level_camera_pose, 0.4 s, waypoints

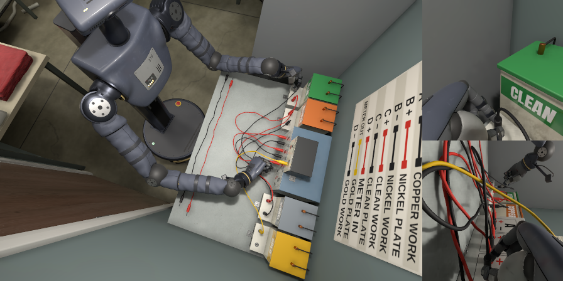R 216 914 114, 83 56 -6, 22 -21 95, 0, tips 16 37 124, 16 59 126, 7 45 62, -10 43 56, -22 42 51. L 379 898 513, 42 82 -38, -72 5 -69, 1, tips 16 -35 124, 16 -57 126, 7 -45 62, -10 -43 56, -22 -42 50. Base. Camera 975, -5 97 26, 100 5 0
R554729279583556494522479595000t500500500i500500500m500500500r500500500l500500500 L595725378542582462428505431001t500500500i500500500m500500500r500500500l500500500 B500500500

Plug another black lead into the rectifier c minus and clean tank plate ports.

R555729278583555492522479595000t499512496i502487496m500499500 L595725378543582462429505430000t501486495i502514495
